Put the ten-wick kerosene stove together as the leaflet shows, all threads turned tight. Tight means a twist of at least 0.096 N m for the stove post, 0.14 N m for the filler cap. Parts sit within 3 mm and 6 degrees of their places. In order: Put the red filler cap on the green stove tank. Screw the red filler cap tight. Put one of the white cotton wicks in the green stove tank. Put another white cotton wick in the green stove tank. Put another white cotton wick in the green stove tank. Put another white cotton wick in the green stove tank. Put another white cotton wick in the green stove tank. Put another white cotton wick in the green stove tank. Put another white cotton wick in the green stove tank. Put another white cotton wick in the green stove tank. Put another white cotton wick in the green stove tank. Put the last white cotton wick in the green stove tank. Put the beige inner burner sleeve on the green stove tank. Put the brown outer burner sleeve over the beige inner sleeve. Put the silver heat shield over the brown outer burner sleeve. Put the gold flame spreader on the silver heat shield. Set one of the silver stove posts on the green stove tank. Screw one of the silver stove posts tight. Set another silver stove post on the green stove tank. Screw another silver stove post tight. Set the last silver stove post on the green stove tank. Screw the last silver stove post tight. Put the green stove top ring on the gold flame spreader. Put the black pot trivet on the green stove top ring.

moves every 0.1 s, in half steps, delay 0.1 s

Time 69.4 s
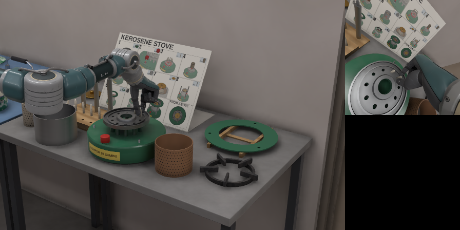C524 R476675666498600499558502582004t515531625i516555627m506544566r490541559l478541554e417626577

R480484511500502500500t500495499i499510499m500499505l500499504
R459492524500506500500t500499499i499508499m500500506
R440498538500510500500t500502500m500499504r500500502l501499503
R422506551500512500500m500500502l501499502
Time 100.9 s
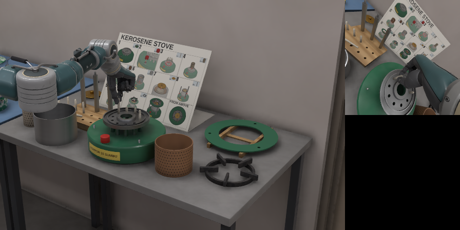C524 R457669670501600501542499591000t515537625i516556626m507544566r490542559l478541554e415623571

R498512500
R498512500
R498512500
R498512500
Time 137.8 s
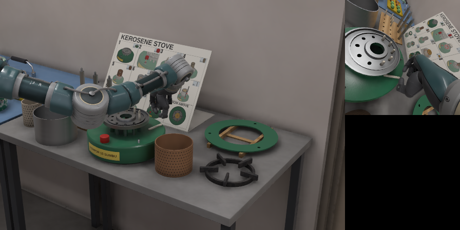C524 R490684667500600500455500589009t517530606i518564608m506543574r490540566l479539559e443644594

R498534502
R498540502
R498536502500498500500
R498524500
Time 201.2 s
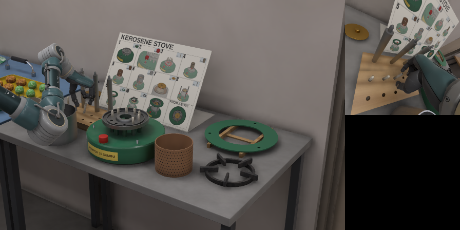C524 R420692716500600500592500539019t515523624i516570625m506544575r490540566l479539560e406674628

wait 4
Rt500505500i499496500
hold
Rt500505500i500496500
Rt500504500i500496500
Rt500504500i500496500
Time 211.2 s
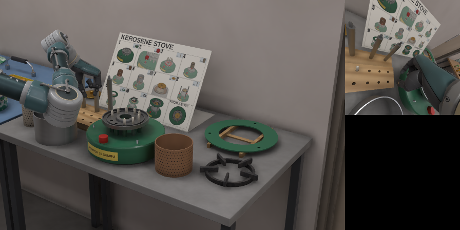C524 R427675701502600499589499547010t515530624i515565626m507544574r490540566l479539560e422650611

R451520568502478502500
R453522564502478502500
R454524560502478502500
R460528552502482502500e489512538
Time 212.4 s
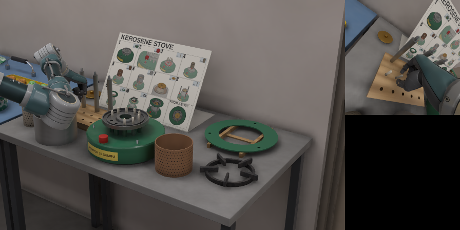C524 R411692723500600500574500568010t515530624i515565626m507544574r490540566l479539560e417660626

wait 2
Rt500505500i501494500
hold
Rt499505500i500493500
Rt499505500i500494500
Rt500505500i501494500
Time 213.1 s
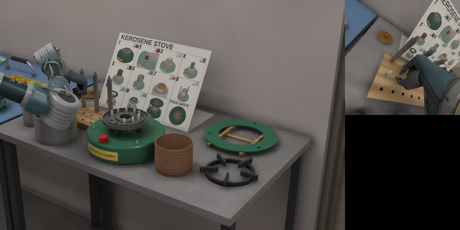C524 R411692723500600500574500568000t515535625i516557626m507544574r490540566l479539560e417660626

Rt500505500i501493499
Rt501503499i501494498
Rt501505497i501493497m500500497r500500497l500500498
Ri501494498
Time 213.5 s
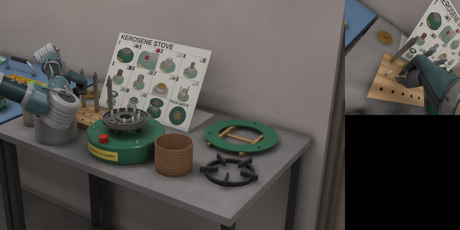C524 R411692723500600500574500568000t515536625i516554626m507544573r490540565l479539559e417660626

Rt501506498i501495498m500500497l501500497
Rm500500497r500500497
R498492500t500506499m500500497l501501498
R498480500m500500497r499501498l500501498
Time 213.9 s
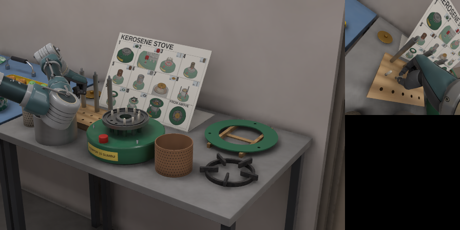C524 R411691723500600500574500567000t515536624i517555626m507544569r491540561l479539556e417659626

R498464500t500506498r499501498
R498454498m500500498l500501498
R502456490
R511466478500502500500
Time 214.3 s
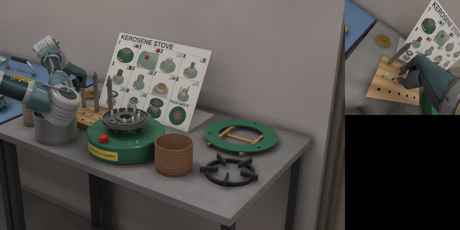C524 R412682722500600500574500568000t515537624i517555626m507544567r490541559l479541554e418656627

R522470461
R532466441502504498500
R541462426502506498500e521466425
R545458420500506498500e521456417
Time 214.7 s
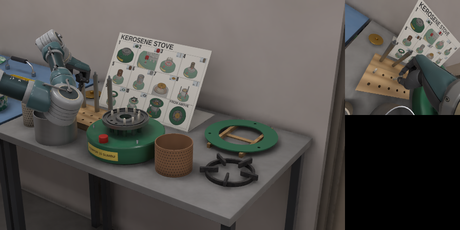C524 R419675710500600502576499565000t515537624i517555626m507544566r490541559l479541554e422652616

R549458418500506498500e513460412
R547460416500506498500e508458410
R547460416500506498500
R547460416500506498500
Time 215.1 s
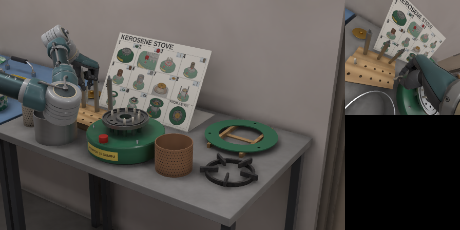C524 R430666692502600502579497562000t515537624i517555626m507544566r490541559l479541554e424642596

R547464418500506498500
R547468420500506500500
R545472422500506500500
R543478424502506498500
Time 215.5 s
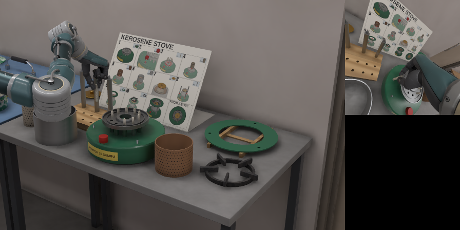C524 R440659677502600503581496558000t515537624i517555626m507544566r490541559l479541554e421633581

R541486426502506498500
R541496430500506498500
R534514441
R524536457500502500500
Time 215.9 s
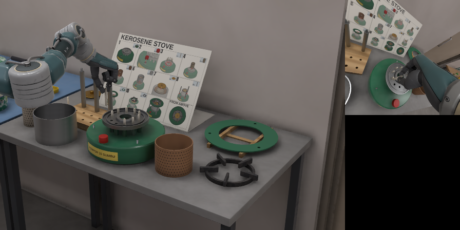C524 R449657661504600503583495555000t515537624i517555626m507544566r490541559l479541554e414616564

R513542474502502500500
R504538490
R498526500
hold
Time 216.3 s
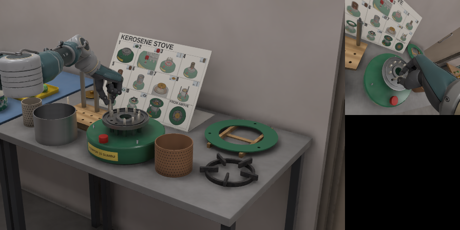C524 R452666656504600504584494554000t515537624i517555626m507544566r490541559l479541554e410609560

Rt502505499r500501499
R498500500
hold
hold
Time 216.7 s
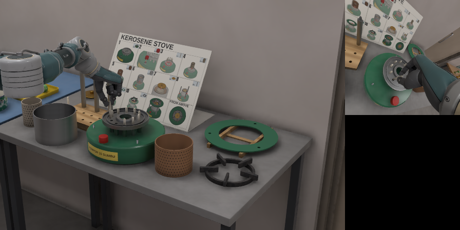C524 R452666656504600504584494554000t516537624i517555626m507544566r490542559l479541553e410610560

R500502502498500500500
R502504504494500500500
R502506504492500500500
R502506502
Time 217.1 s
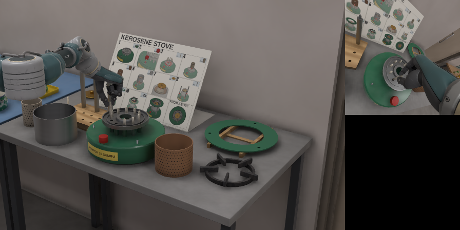C524 R452666657504600501584496554000t516537624i517555626m507544566r490542559l479541553e411611561

R500508502498500500500
R498508500
R498510500t500506498
R496510500
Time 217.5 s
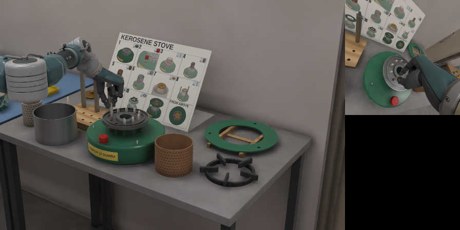C524 R453668657504600500584497554000t516537624i517555626m507544566r490542559l479541553e412613562

R496512502
R498512502
R498512500
R498512500
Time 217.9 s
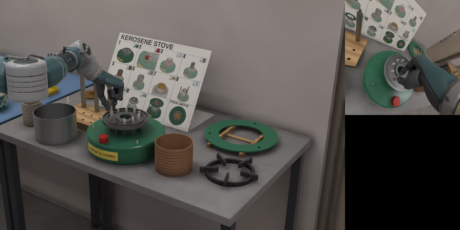C524 R453671657504600500584497554000t516537624i517555626m507544566r490542559l479541553e412613562

R498512500
R498514500
R498512500
R498512502
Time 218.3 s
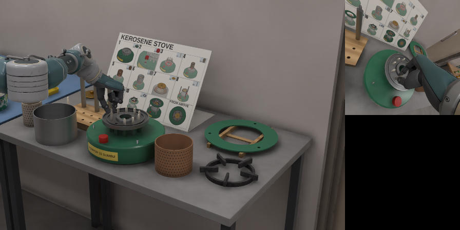C524 R453673657504600500584497554000t516537624i517555626m507544566r490542559l479541553e412613562

R498512502
R498512500
R498512500
R498510500
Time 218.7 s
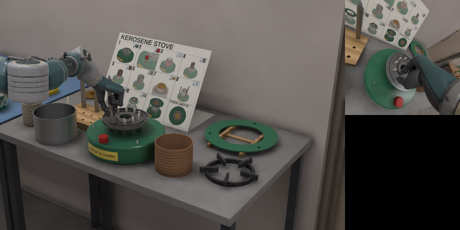C524 R453676657504600500584497554000t516537624i517555626m507544566r490542559l479541553e412614563

R498508500
hold
hold
hold
R498502500t500503499i500497499
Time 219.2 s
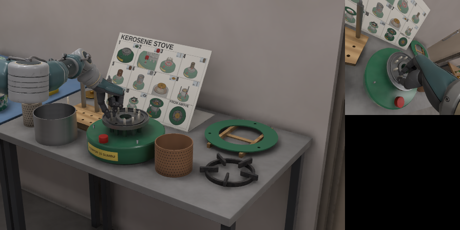C524 R453677657504600500584497554000t516537624i517555626m507544566r490542559l479541553e412614563

Rt500501500i500499500
Rt500499500i500501500
R498498500t500498500i500501500
R498486500t500498500i500502500
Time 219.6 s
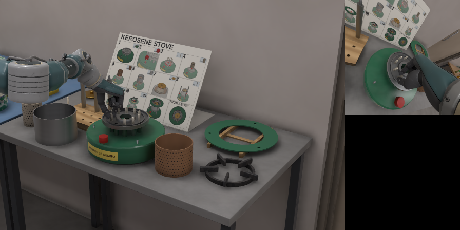C524 R453677657504600500584497554000t516535624i516556626m507544566r490542559l479541553e412614563

R496472504t500497500i500503500
R489468514500498500500t500494500i499508500m500500502r500500502l500500502
R479472527500496500500t500496500m500501504r500500503l500499504
R464482549500494500500t500497500r500501504
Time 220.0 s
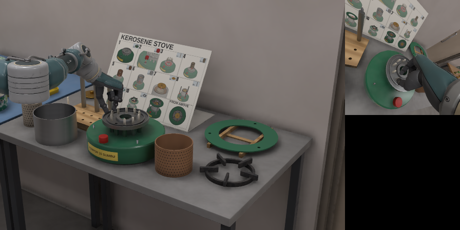C524 R451670660504600500583497555008t515530624i516563626m507544568r490542561l478540555e413616564

R451494570500490500500m500501503r500500502l501498503
R443506584500488502500r500500502l501499503
R439514588500488502500i500500499m499500502l500500502e531584583
R438518590500488500500r500500502e527572589
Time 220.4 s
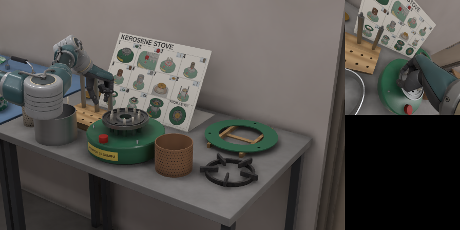C524 R439671677503600500579498562010t515530624i515565626m506545571r490542564l479539559e420632577

R438520590500488500500r500499501
R439522588500488500500m500499501r500499501
R439524588500488502500r500499501
R441524584500488502500m500499501
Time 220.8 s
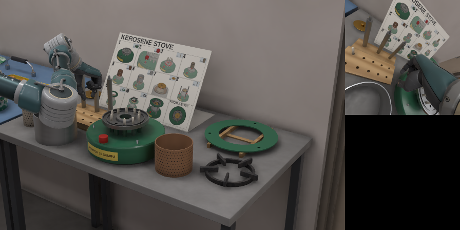C524 R426675696502600500573499569010t515529624i516564625m506544573r490541565l478539559e423646598

R443524582500488500500m500499501r500499501
R445524578500488500500
R447522576500490502500
R449522570502490502500
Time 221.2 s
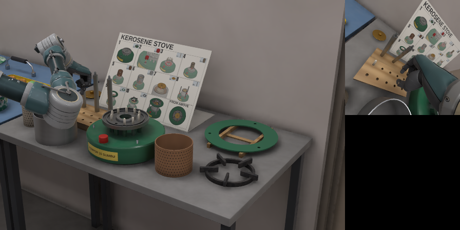C524 R414680713501600499567500575009t515529624i516564625m506543574r490540566l478539559e421654617

R453522566502490500500
R458522560502492500500e484512557
R462524553500494500500
R475524535500496500500
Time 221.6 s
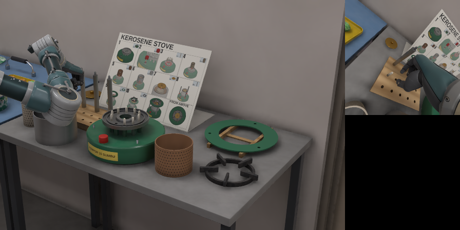C524 R405685727500600500562500579009t515529624i516564625m506543574r490540566l478539559e417658630

R485528517
R494530506502498500500
R496528502
R498518500500500500500
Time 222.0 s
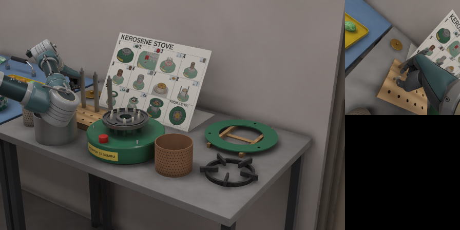C524 R404691729500600500561500580009t515529624i516564625m506543574r490540566l478539559e415660631

hold
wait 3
Rt500505500i500497500
hold
Ri500497500
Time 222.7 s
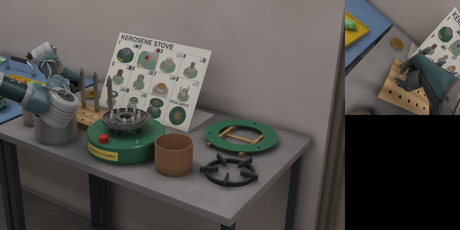C524 R404692729500600500561500579007t516532624i516563625m506543574r490540566l478539559e415661631

Rt500504500i500497500
Rt499504500i500497500
Rt499504500i500496500
Rt499504500i500496500
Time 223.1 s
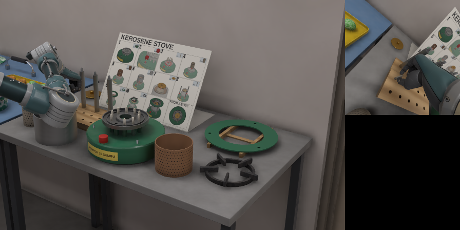C524 R404692729500600500561500579000t515537624i516559625m506543574r490540566l478539559e415661631

Rt500504500i500496500
Rt501502499i501498499
Rt501504498i501497498m500500498r500500498l501500498
Rt501506498i501494498m500500497r500500497
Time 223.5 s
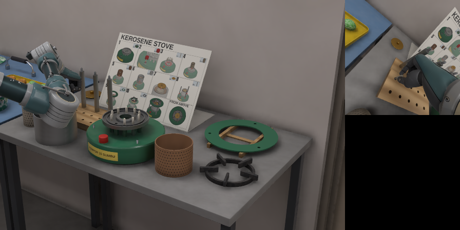C524 R404691729500600500561500579000t515538625i516558625m506543574r490540566l478539559e415661631

Ri500495499m500500497r500500497l500500497
Rm500500497r500500497
hold
Ri501494499m500500498r500501498l500501498
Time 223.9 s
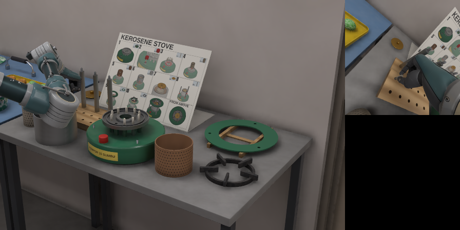C524 R404692729500600500561500579000t515539624i516557625m506543570r490540562l478539556e415661631

R496492498m500500498
R496478498
R498456498r500501499
R500432498t501507498
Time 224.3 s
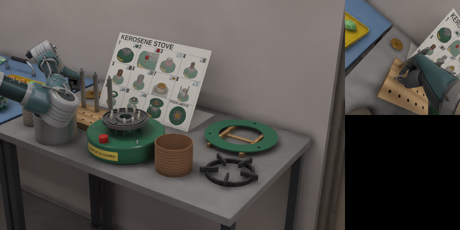C524 R404688729500600500561500579000t515538624i516557626m506544568r490541561l478540555e416659632

R509418486500502500500
R521414467500504500500i501494498m500500499
R534422445500506498500e527458463
R543434430500508498500r500500499l501500499
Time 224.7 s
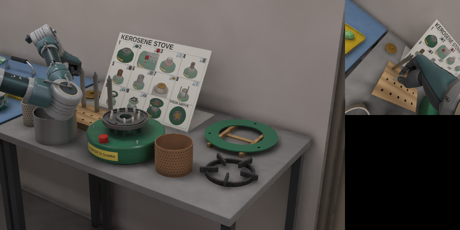C524 R407671724500600500562500578000t515539624i516557626m506544568r490542560l478540555e420651629

R549448422500510500500
R553460418500512500500
R553468416500512498500
R555472412500510498500
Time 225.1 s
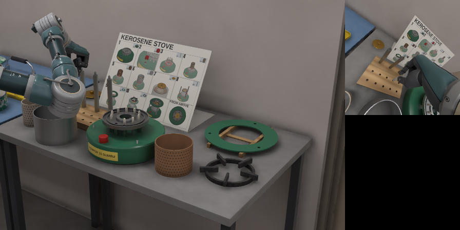C524 R419660707501600501568499573000t515539624i516557626m506544567r490542559l479540554e424645612

R555478412500510500500
R555482412500512500500
R555484414500512498500
R555486414500510498500
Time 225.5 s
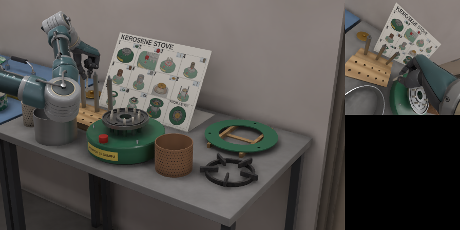C524 R431655688501600501574498567000t515539624i516557626m506544567r490542559l479540554e424637591

R553490418500510500500
R551494420500510500500
R549498422502510498500
R547500424502510498500
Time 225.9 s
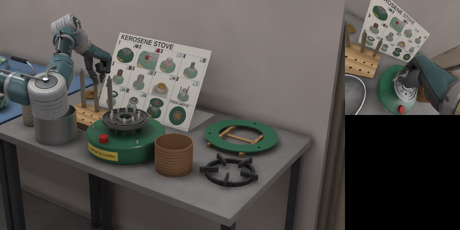C524 R444653670502600502579497561000t515539624i516557626m506544567r490542559l479540554e417623570

R545508430502510500500
R543518434500508500500e456430446
R536530443500508500500e465448465
R526542459
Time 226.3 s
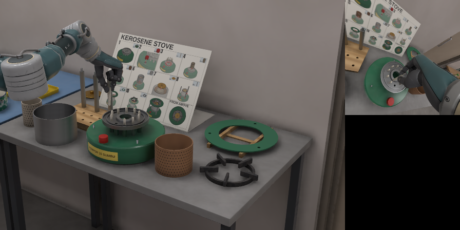C524 R454656655503600503583496556000t515539624i516557626m506544567r490542559l479540554e408607558

R513548476500504500500
R504540490
R500526498
hold
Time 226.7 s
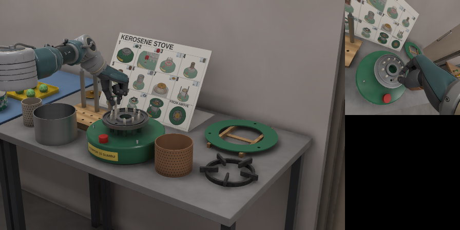C524 R457664650503600503584496554000t515539624i516557626m506544567r490542559l479540554e407605557

hold
hold
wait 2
R496504502502500496500
R494506502504500492500
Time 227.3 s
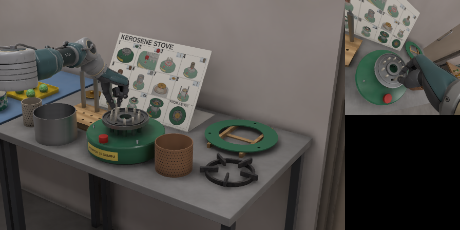C524 R457665650503600503584495554000t515539624i516557626m506544567r490542559l479540554e407605557

R492508502504500492500
R494506500504500494500
R496508500
R498506500
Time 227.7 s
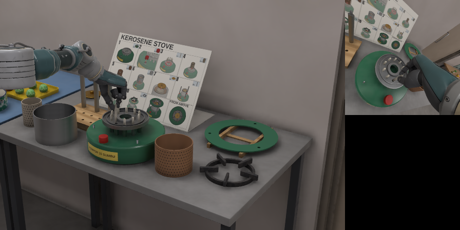C524 R456666651508599506584490553000t515539624i516557626m506544567r490542559l479540554e406603556

R498508502
R498508502
R498510500
R498512500
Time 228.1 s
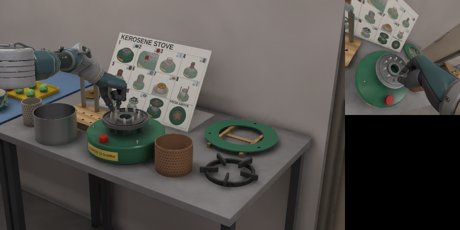C524 R456668651508599506584490553000t515539624i516557626m506544567r490542559l479540554e406604557

R498512500
R498512500
R498512500
R498512500
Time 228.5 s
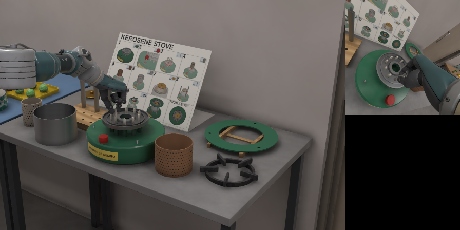C524 R456670651508599506584490553000t515539624i516557626m506544567r490542559l479540554e407604557

R498512500
R498512500
R498512502
R498510502
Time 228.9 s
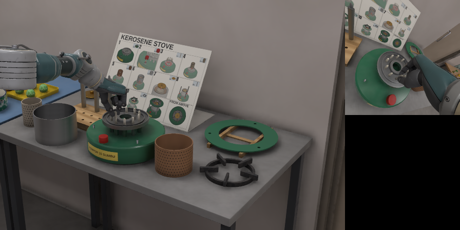C524 R456673651508599506584490553000t515539624i516557626m506544567r490542559l479540554e407605557

R498510500
R498512500
R498512500
R498510502
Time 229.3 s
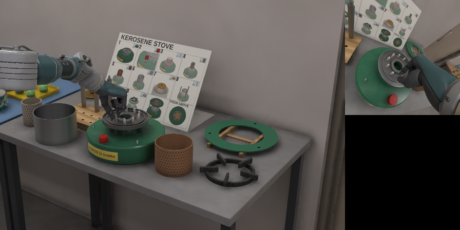C524 R456675651508599506584490553000t515539624i516557626m506544567r490542559l479540554e407606558

R498508500
hold
hold
hold
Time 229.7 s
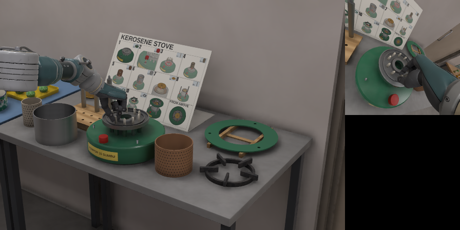C524 R456677651508599506584490553000t515539624i516557626m506544567r490542559l479540554e408606558

Rt500503499i500497499
R498502502t499500500i500499500
Rt500499500i500501500
R498500500t500499500i500502500
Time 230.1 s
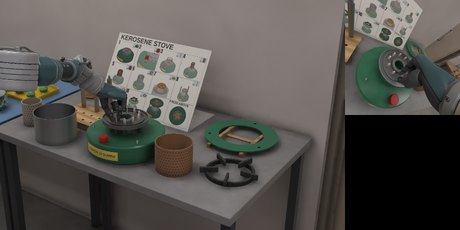C524 R456677651508599506584490553000t514537625i516558626m506544567r490542559l479540554e408606558

R496492500t501498500i500502500
R496484500t501497500i500503500
R498480500t500493500i499506500m500500502r500500502l500500502
R498482500l500499504
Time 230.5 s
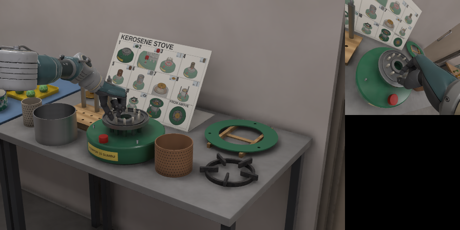C524 R456674651508599506584490553004t515534625i516561626m506544568r490541560l479540554e407605557

R498490502m500500502
Rt500498500m500500502r500500502l500499503
Rm500500502
Rm500500502r499500502l500500502
